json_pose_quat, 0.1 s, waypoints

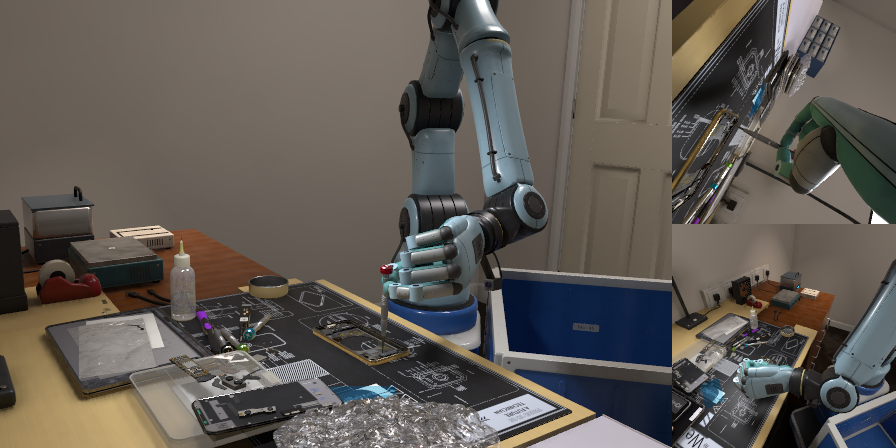R 290 505 105, 94 26 -23, -27 96 -3, 0, tips 21 45 128, 22 65 130, 8 53 75, -12 51 66, -26 49 60. Camera 180 1314 361, 21 -96 -21, -98 -21 2
{"arm": {"position": [0.290, 0.505, 0.105], "rotation": [0.616, -0.118, 0.775, 0.072], "gripper": 0.000, "thumb": [0.021, 0.045, 0.128], "index": [0.022, 0.065, 0.130], "middle": [0.008, 0.053, 0.075], "ring": [-0.012, 0.051, 0.066], "little": [-0.026, 0.049, 0.060]}}

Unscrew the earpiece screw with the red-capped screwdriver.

{"arm": {"position": [0.289, 0.505, 0.104], "gripper": 0.001, "thumb": [0.023, 0.052, 0.124], "index": [0.023, 0.058, 0.126], "ring": [-0.012, 0.051, 0.067], "little": [-0.025, 0.049, 0.061]}}
